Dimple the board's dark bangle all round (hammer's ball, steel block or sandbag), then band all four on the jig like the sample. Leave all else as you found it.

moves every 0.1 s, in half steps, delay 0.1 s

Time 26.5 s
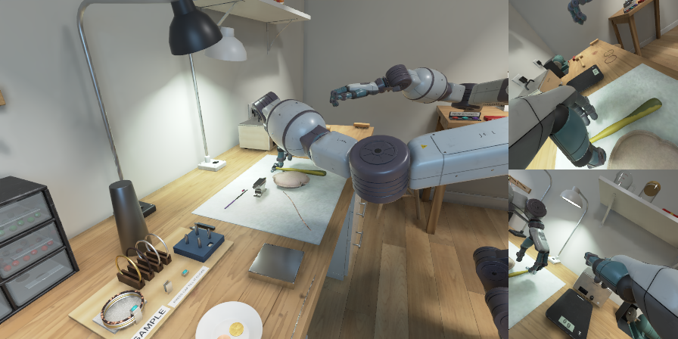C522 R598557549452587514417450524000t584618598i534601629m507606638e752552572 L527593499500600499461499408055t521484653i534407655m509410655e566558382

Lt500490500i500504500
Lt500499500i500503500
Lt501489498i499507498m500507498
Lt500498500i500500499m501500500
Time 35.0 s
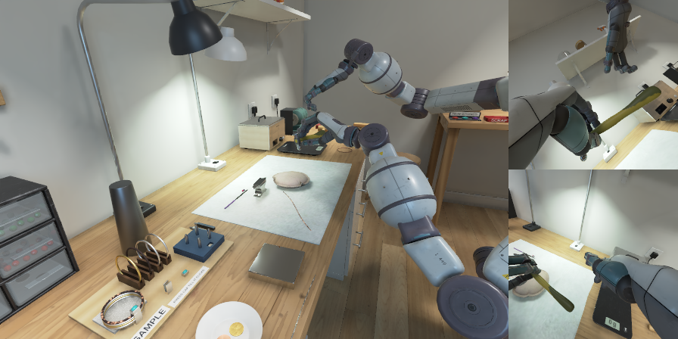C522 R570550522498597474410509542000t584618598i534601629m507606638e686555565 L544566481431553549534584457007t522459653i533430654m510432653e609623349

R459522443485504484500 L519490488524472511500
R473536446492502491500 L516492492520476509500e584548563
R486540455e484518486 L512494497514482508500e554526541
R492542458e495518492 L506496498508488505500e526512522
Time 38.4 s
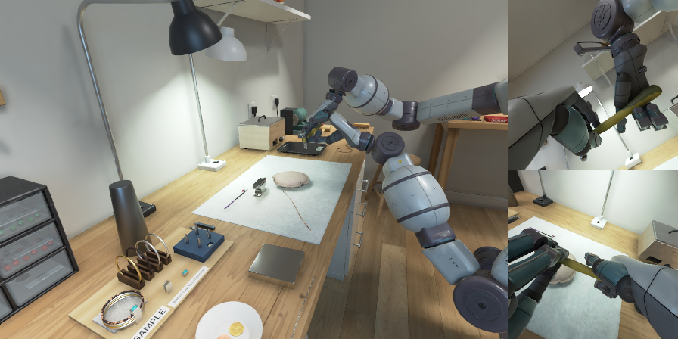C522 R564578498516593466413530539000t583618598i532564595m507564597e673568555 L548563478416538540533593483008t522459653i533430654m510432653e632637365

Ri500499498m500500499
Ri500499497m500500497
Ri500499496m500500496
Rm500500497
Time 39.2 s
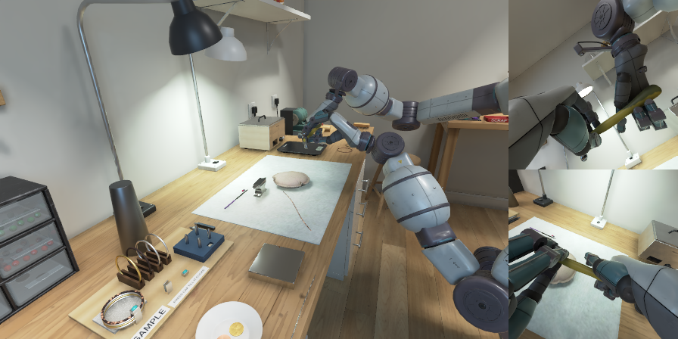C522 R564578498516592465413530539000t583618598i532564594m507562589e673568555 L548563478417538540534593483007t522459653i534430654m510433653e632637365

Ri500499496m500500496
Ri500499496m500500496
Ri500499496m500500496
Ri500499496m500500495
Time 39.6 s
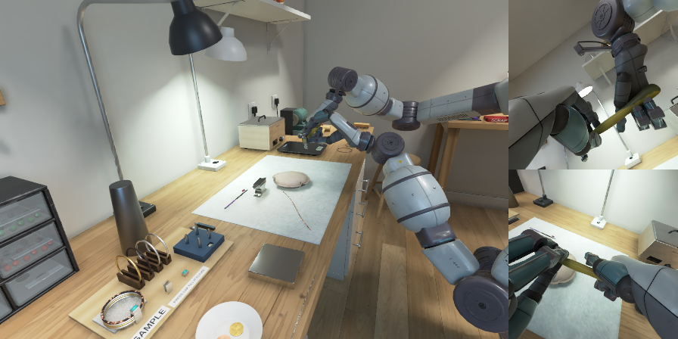C522 R564578498516592465413530539000t583618598i532563593m507561586e673568555 L548563478417538540534593483007t522459653i534430654m510433653e632637365

Ri500499496
Ri500499495 L500498500
Rm500500495 Lt502476492i498510496m498509496
Lt500492498i499503499m499503499
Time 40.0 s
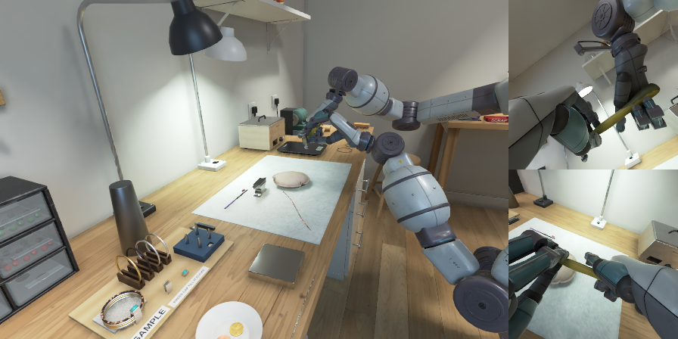C522 R564578498516592465413530539000t584618598i532562592m507560585e673568555 L548563478417538540534593483008t522459653i534430654m510433653e632637365

Ri500499495 Lt500501500i500499500m500499500
Rm500500495
Li500499500
Ri500499495 Lt499498499i500498500m500498500
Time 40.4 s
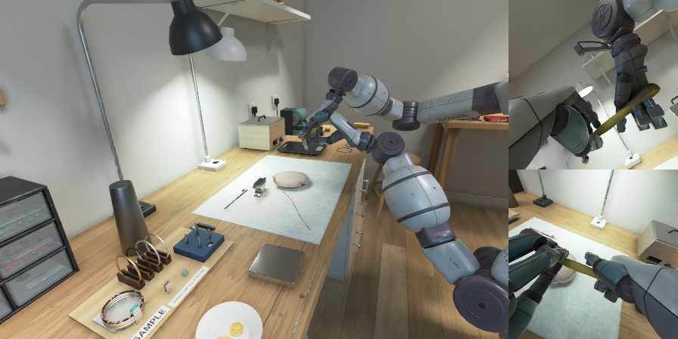C522 R564578498516592465413530539000t583619598i532561591m507559584e673568555 L548563478416538540534593483013t523464654i534429654m510432653e632637365

Rm500500495 Lt499500499i500497500m500496500
Lt499502499i500493500m500491500
Lt499505499i500490500m500487501
Ri501499495m500501495 Lt498507499i500488500m500486501
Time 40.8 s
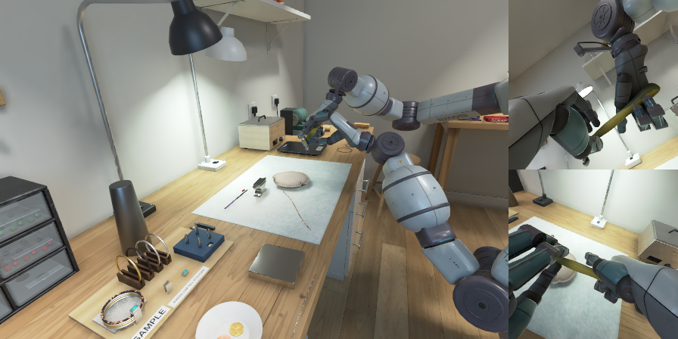C522 R565578498516592466413530539000t583619598i532560591m507558583e673568555 L548563478416537540533593483022t522467654i534424654m510426653e632637365

Lt498511499i500488501m499487501
Lt499511499i500488500m499488500
Rm500501495 Lt500509500i500489500m499489500
Lt501504501
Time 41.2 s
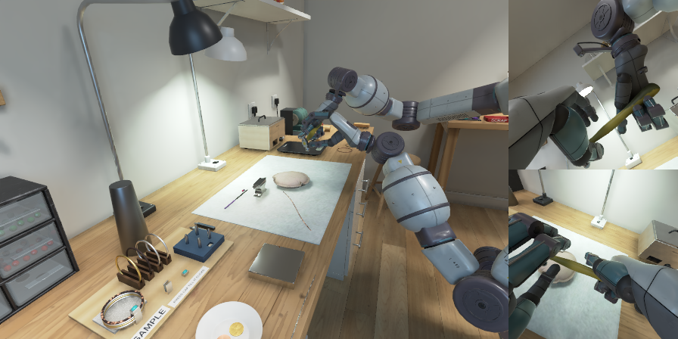C522 R565578498517593466413530539000t583618598i532559591m507557583e673568555 L548562478416537540533593483049t521478653i534409655m509410654e632637365

Lt501501501m500496500
hold
Lt500499500
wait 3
L502500499
L515494493
L529486486
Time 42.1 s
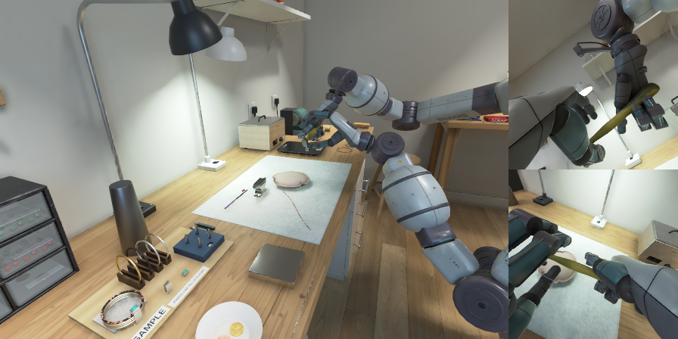C522 R565578498517593466413530539000t583618598i532559591m507557583e673568555 L548563478416537540533593483056t521480653i534404655m509404654e632637365

L546478476
L550474464498502497500e502502477
L532476442494502487500e474488459
L503480422488504477500e443472444
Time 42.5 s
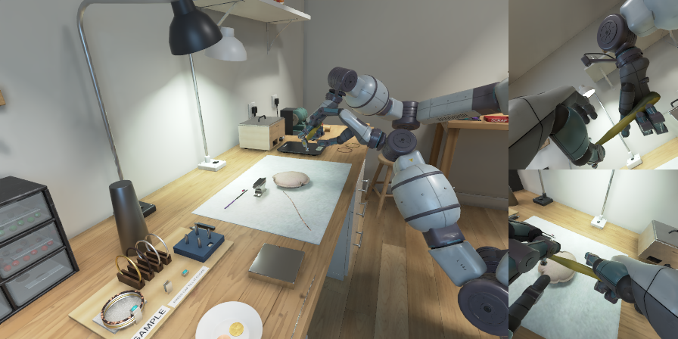C522 R565578498517593466413530539000t583618598i532559591m507557583e673568555 L556559473417538540534592483056t521480653i534404655m509404654e634638363

L473490413483504468500e423456435
R499500498 L459496412480506465500e414446431
L450500413481504462500e415440433
L447500413481504462500
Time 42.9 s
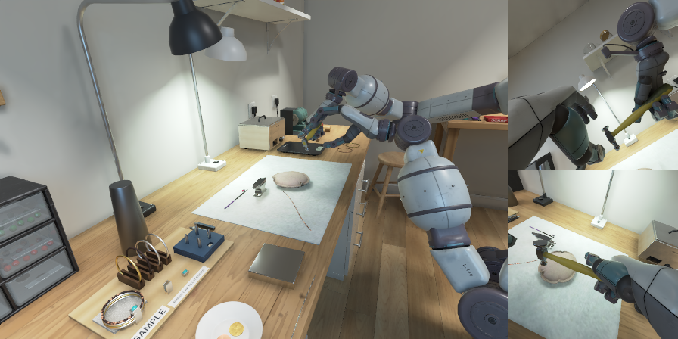C522 R564578498517593466413530539000t583618598i532559591m507557583e673567555 L553557457427557538550582472056t521480653i534404655m509404654e621631350

L446500414479506463500
L448500417480506465500
L458500430484504470500
L471498450488502477500
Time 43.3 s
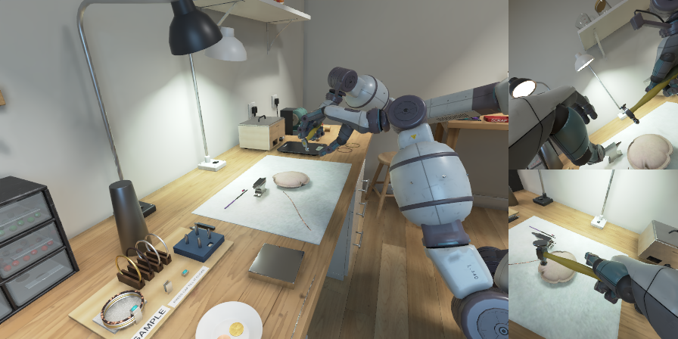C522 R565578498517593466413530539000t583618598i532559591m507557583e673568555 L543559440445578531567563460056t521480653i534404655m509404654e607618337

L484498475
L495500492497500495500
L500500500
hold
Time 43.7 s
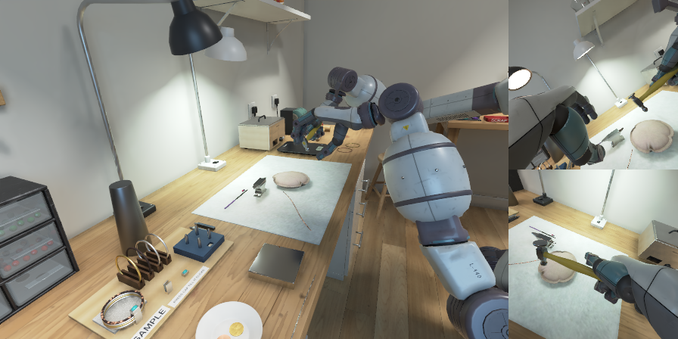C522 R564578498517593466413530539000t583618598i532559591m507557583e673568554 L539559433454584527572554456056t521480653i534404655m509404654e603613333

L500500500
Lt500501500i500498500m500501500
Lt500508501i498490502m499511496
Lt500520501i494478501m498531476
Lt500526500i493473499m499539452
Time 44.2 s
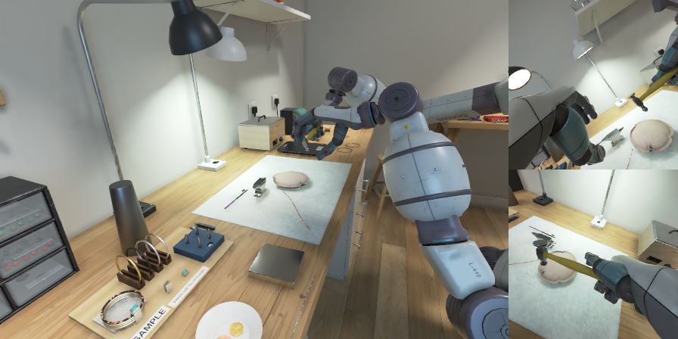C522 R564578498517593466413530539000t583618598i532559591m507557583e673568554 L539559432454585527572553456058t521482654i533401655m509406654e602613333

Lt500525498i493478497m500527452
Lt500516497i493487497m501512467
Lm501503484
Lm501501491
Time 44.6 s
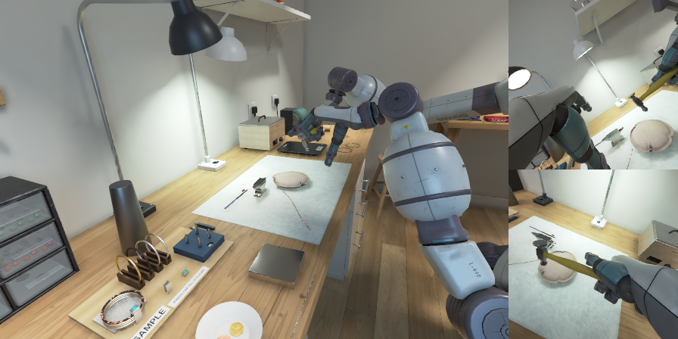C522 R564578498517593466413530539000t583618598i532559591m507557583e673568554 L539559433454585527572553456081t521509653i526373654m508444605e602613334

hold
B500501500
B500503500
B499507500
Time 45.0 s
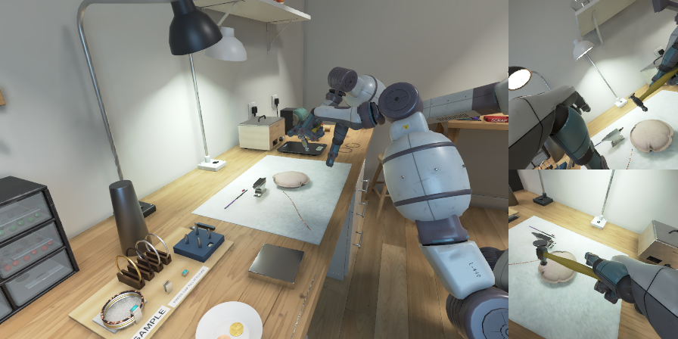C522 R564578498517593466413530539000t583618598i532559591m507557583e672568554 L539559433454585527572553456085t521514652i522372653m509446593e602613333

B498511501
B498515501
B497518501
B497521501
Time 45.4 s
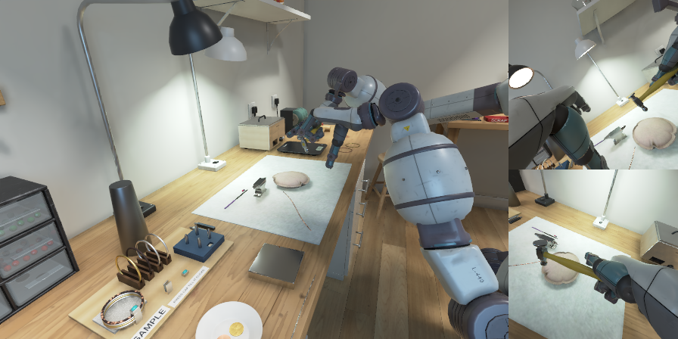C522 R563578494517593466413530539000t583618598i532559591m507557583e671568551 L538559429454585527572553456085t521514652i522372653m509446593e601613330

B496525502
B496528502
B496531502
B495533502
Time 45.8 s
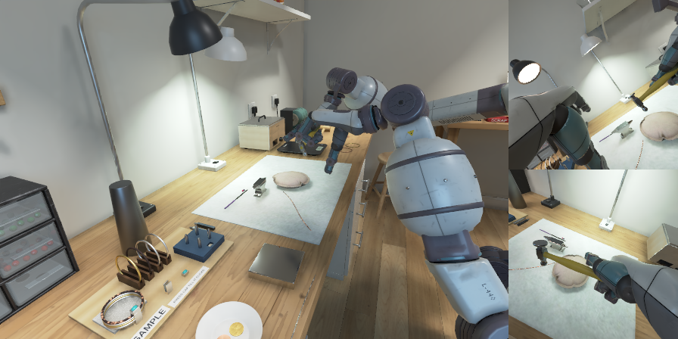C522 R559578484517593466413530539000t583618598i532559591m507557583e667568541 L535559419454585526573553457085t521514652i522372653m509446593e598613320

B495535502
B494537502
B494539502
B494541502
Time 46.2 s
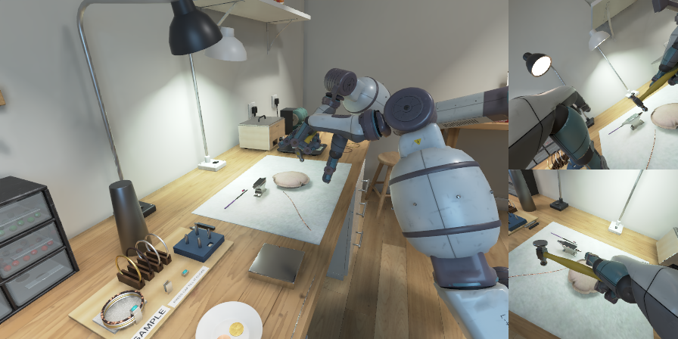C522 R554578470517593466413530538000t583618598i532559591m507557583e662568528 L530559404454585526573553457085t521514652i522372653m509446593e594613306

B494542502
B494542502
B494542503
B494542503
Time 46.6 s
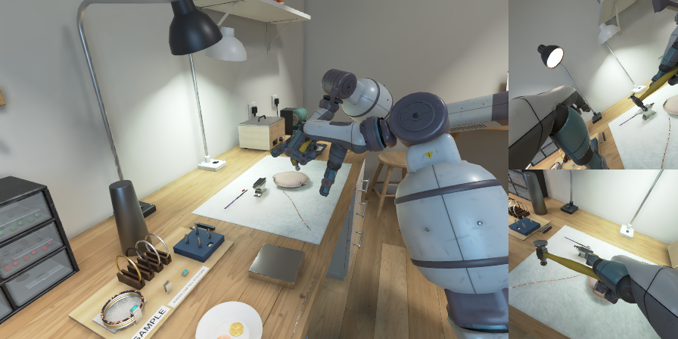C522 R549578455517593466412530538000t583618598i532559591m507557583e655568511 L525559389453585526573553457085t521514652i522372653m509446593e589613289

B494542503
B494541502
B494540502
B494538502
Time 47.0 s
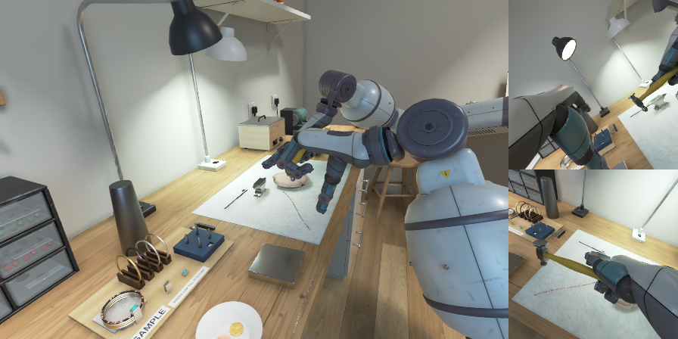C522 R542578435518593467412530537000t583618598i532559591m507557583e649568495 L519559370453585526573553458085t521514652i522372653m509446593e584613272

B495536502
B495534502
B496532502
B496529502
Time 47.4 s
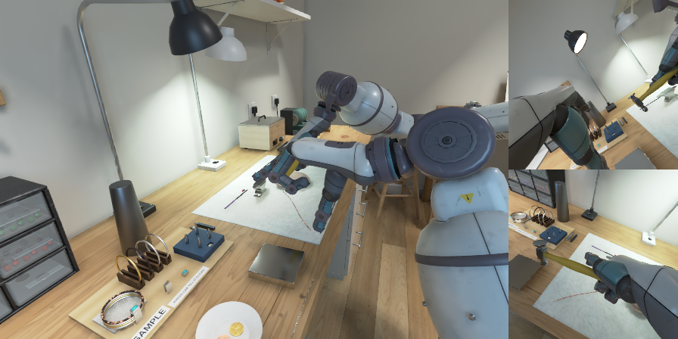C522 R538578422518593467412530537000t583618598i532559591m507557583e643567480 L515559356453585526574553458085t521514652i522372653m509446593e580613257

B496526501
B496523501
B497520501
B498517501
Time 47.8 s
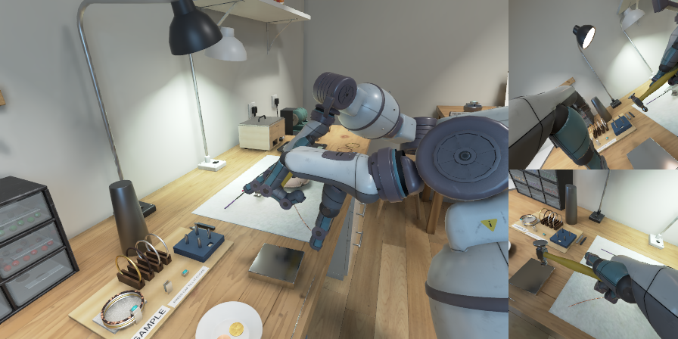C522 R534578410518593467412530536000t583618598i532559591m507557583e640568470 L511559344453585525574553459085t521514652i522372653m509446593e577613246

B498513501
B499509501
B499505500
hold
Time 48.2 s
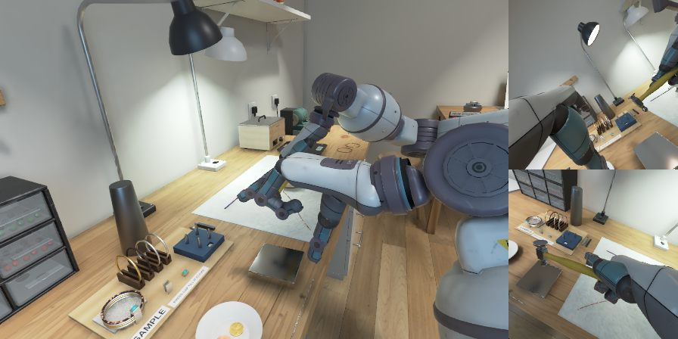C522 R531578403518593467412530536000t583618598i532559591m507557583e637568464 L509559337453585525574553459085t521514652i522372653m509446593e576613241

hold
hold
hold
hold
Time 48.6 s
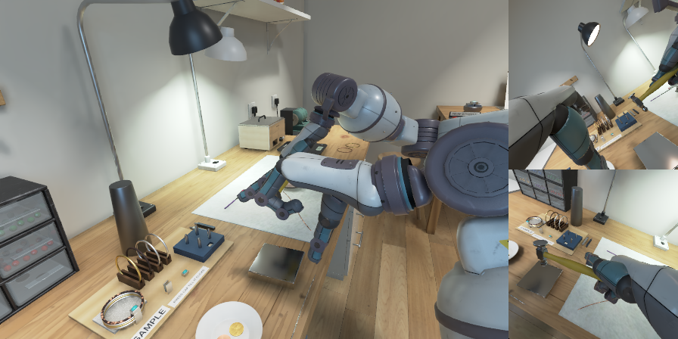C522 R532578403518593467412530536000t583618598i532559591m507557583e637568464 L509559337453585525574553459085t521514652i522372653m509446593e575613240

R500500500500500500500 L476506508494498499500t500497501i499503501
L451510519488494500500t500494501i499507501
L424518529481490500500t500490501i500510501
L411522535477488500500t500489501i500510500
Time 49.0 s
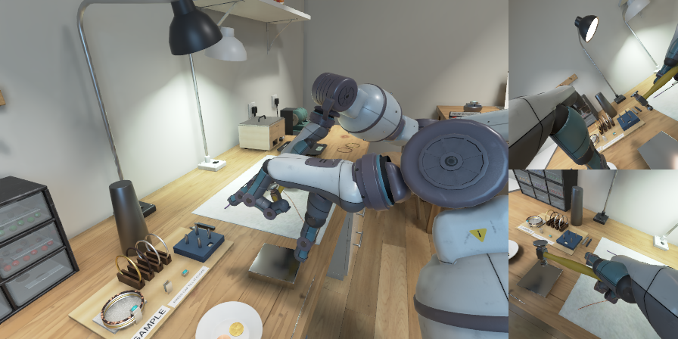C522 R532578403518593467412530536000t583618598i532559591m507557583e637567464 L503560339453586520575551458077t521510653i521379655m509446593e573611242

L403522537474488500500t500489500i500508499
L401522538474488500500i500503499
L400522540475488502500t500490501i500507501m500500499
L399522538475488502500t500499500i500501500m499500500
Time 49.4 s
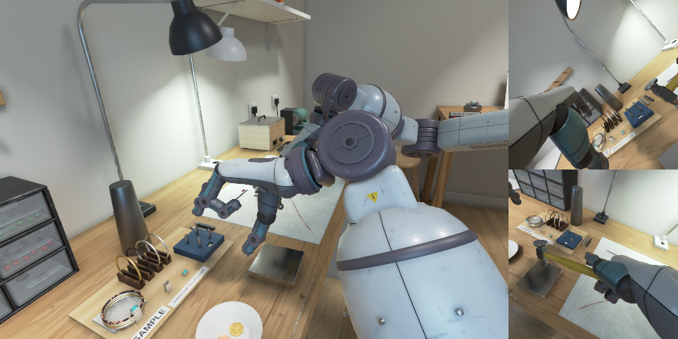C522 R532578403518593467412530536000t583618598i532559591m507557583e637567464 L483565346453588500579543456060t521497653i521387655m509446593e563604253

L399522538475488502500t500499500m500500501
L400524537473488503500t501489500i501511500m500500498e459452559
L401524538473490503500t500501500i500499500m500500501e462450559
L400524537475490502500t500496500i500504500m500500499e465450565
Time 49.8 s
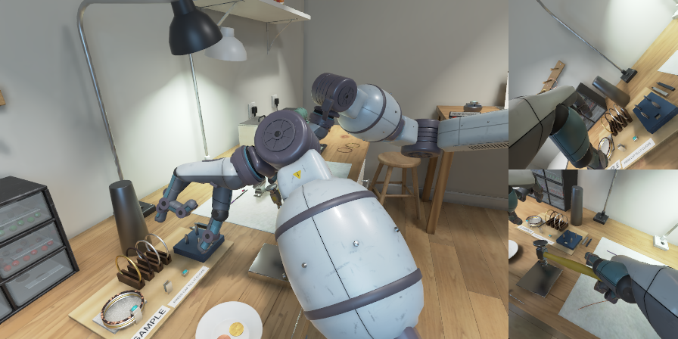C522 R531578403518593467412530536000t583618598i532559591m507557583e637567464 L463570352453586480583535456050t522490654i522395655m508446592e554596265

L400524537477488500500t500505499i500494499m500500501e469450571
L403528537478490502500
L418534535483492503500
L435540529489496502500
